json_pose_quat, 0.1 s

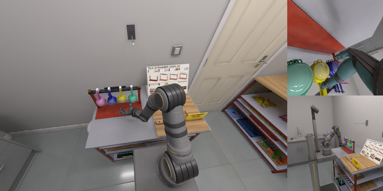R 491 226 947, 95 32 2, -24 75 -62, 81, tips 12 -9 103, 17 85 106, 3 87 106. Base. Head -8 47. Camera 18 148 1554, 67 -10 -73, -14 -99 0
{"arm": {"position": [0.491, 0.226, 0.947], "rotation": [0.705, -0.335, 0.614, -0.121], "gripper": 0.081, "thumb": [0.012, -0.009, 0.103], "index": [0.017, 0.085, 0.106], "middle": [0.003, 0.087, 0.106]}, "base": [0.000, 0.000, 0.000], "head": [-0.139, 0.821]}

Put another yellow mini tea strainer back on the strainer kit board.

{"arm": {"position": [0.509, 0.234, 0.944], "rotation": [0.700, -0.343, 0.614, -0.127], "thumb": [0.012, -0.009, 0.104], "index": [0.017, 0.086, 0.105], "middle": [0.003, 0.087, 0.105]}}
